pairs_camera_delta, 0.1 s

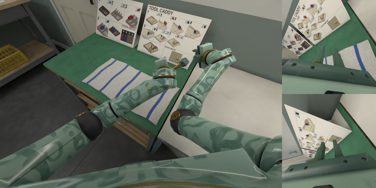R 304 -224 632, -6 -44 90, 31 85 43, 26. L 115 -135 569, 17 -42 89, 36 87 34, 26. Base. Head -8 56. Camera 1362, 0 -56 -83

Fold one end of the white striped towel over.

R: position x=+0 y=+5 z=+6 rotation rx=+0.1 ry=+0.0 rz=+0.0 | L: position x=+0 y=+5 z=+8 rotation rx=+0.1 ry=+0.0 rz=+0.0 | base forward=+0 left=+0 turn_left=+0.0 | head pan=+0.1 tilt=+0.0
